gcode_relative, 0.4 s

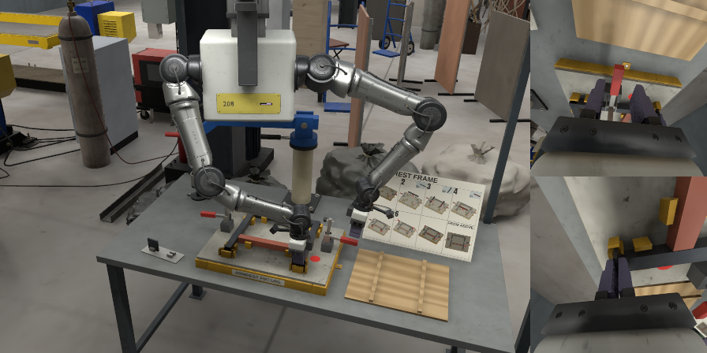R 224 176 102, 0 1 -100, -95 32 0, 5. L 123 388 159, -4 -13 -99, 95 -32 0, 41. Base. Camera 1615 62 1157, -89 0 -46, -1 100 0

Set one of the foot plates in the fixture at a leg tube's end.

T1 G91 G1 X0.0 Y0.0 Z0.0 A0.0 B0.0 C0.0 S18.3
